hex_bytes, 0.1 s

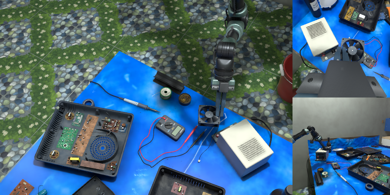R 237 1082 616, -5 81 -58, -100 -1 6, 4. Camera 1916, -3 84 54, 100 4 0

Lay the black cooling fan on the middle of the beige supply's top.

7B37A08358CB7FA6E3FF4
